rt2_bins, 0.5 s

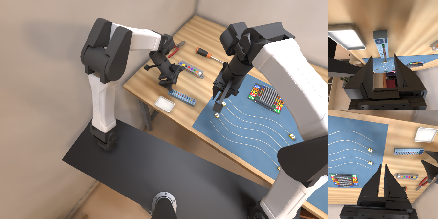R 344 -23 210, 15 5 -99, 15 99 8, 8. L 425 178 63, -6 -64 -76, 100 -10 0, 47. Camera 11 26 684, 41 19 -89, 42 -91 0

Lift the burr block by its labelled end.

0 128 128 128 128 128 128 227 128 127 120 126 128 128 96
